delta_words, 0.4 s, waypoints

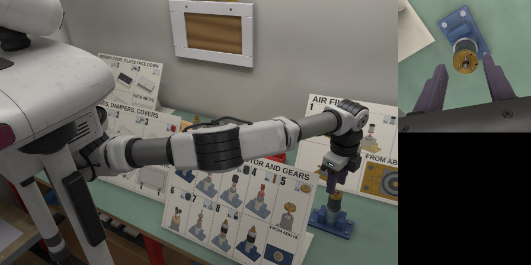R 323 660 699, -1 100 1, 76 0 65, 44. Base. Camera 1638, -5 55 84, 100 9 0

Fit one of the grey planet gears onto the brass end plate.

R left 100 up 13 away 107 tipaway 6 cw 17 tipleft 4 close 24 B500500500
